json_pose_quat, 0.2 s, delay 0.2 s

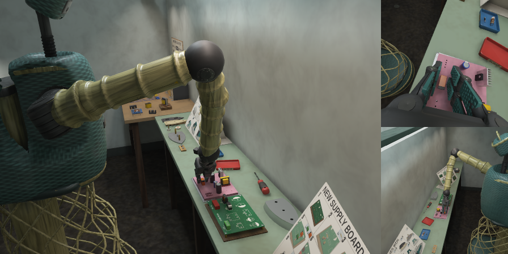R 586 14 48, -4 62 -79, 100 6 0, 24. Camera 344 -1323 778, 14 93 -34, 98 -18 -7
{"arm": {"position": [0.586, 0.014, 0.048], "rotation": [0.238, -0.648, -0.688, -0.224], "gripper": 0.024}}

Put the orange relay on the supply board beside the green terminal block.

{"arm": {"position": [0.586, 0.013, 0.046], "gripper": 0.000}}
